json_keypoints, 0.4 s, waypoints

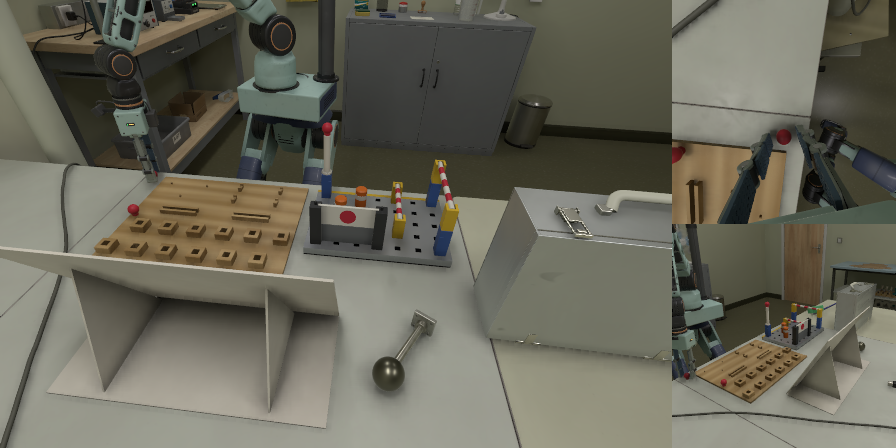R 407 -227 31, 1 -1 -100, -86 -50 0, 43. Base. Camera 1093 473 533, -76 -18 -63, -26 97 3
{"arm": {"points": [406.5, -226.0, 150.9, 434.3, -211.2, 31.0, 380.2, -242.8, 30.9]}, "base": [0.0, 0.0, 0.000]}

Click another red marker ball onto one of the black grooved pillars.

{"arm": {"points": [406.6, -226.2, 150.9, 421.4, -218.9, 30.9, 393.3, -235.3, 30.9]}, "base": [0.2, -0.1, 0.000]}
